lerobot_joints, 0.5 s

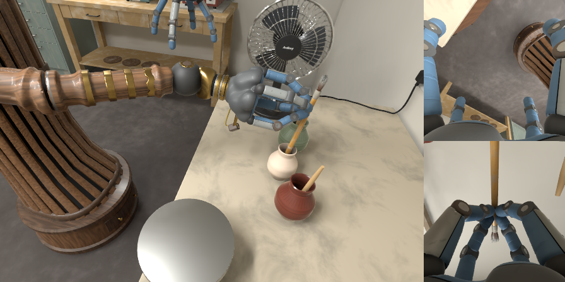R joints 31 48 -77 72 -39 -37 44, 1023 -156 236, 100 0 -10, 7 70 71, 6, tips 0 -13 176, 14 2 177, 3 13 177, -12 -2 177. L joints 44 58 -74 113 64 -115 149, 621 174 257, 0 0 -100, 0 -100 0, 195, tips 0 110 179, 110 0 179, 0 -110 179, -110 0 179. Torso joints 492. Camera 916 -647 526, -15 73 -66, 97 24 4
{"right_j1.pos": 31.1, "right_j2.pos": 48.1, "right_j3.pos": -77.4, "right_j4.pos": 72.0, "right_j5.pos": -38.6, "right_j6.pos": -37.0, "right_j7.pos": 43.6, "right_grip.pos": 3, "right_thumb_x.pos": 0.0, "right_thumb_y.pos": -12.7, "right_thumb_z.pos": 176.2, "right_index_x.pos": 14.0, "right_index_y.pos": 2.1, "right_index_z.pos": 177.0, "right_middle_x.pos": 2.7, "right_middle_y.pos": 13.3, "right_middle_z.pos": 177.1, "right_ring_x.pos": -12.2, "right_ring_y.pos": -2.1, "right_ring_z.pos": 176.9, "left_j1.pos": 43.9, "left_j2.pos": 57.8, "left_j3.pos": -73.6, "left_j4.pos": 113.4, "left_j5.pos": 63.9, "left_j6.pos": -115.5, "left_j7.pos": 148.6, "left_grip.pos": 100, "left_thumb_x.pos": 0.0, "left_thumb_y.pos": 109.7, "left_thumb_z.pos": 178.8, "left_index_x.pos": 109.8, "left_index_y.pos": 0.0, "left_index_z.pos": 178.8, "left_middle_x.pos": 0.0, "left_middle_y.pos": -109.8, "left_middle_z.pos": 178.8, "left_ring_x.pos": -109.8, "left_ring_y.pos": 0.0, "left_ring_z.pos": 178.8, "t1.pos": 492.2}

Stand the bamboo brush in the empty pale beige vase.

{"right_j1.pos": 27.3, "right_j2.pos": 44.8, "right_j3.pos": -75.4, "right_j4.pos": 62.5, "right_j5.pos": -51.5, "right_j6.pos": -33.2, "right_j7.pos": 55.4, "right_grip.pos": 0, "right_thumb_x.pos": 0.0, "right_thumb_y.pos": -2.9, "right_thumb_z.pos": 170.4, "right_index_x.pos": -3.3, "right_index_y.pos": -0.1, "right_index_z.pos": 166.3, "right_middle_x.pos": -1.4, "right_middle_y.pos": -4.8, "right_middle_z.pos": 166.1, "right_ring_x.pos": 5.0, "right_ring_y.pos": -0.1, "right_ring_z.pos": 165.5, "left_j1.pos": 44.0, "left_j2.pos": 57.7, "left_j3.pos": -73.6, "left_j4.pos": 113.4, "left_j5.pos": 63.8, "left_j6.pos": -115.5, "left_j7.pos": 148.6, "left_grip.pos": 100, "left_thumb_x.pos": 0.0, "left_thumb_y.pos": 109.7, "left_thumb_z.pos": 178.8, "left_index_x.pos": 109.8, "left_index_y.pos": 0.0, "left_index_z.pos": 178.8, "left_middle_x.pos": 0.0, "left_middle_y.pos": -109.8, "left_middle_z.pos": 178.8, "left_ring_x.pos": -109.8, "left_ring_y.pos": 0.0, "left_ring_z.pos": 178.8, "t1.pos": 492.5}
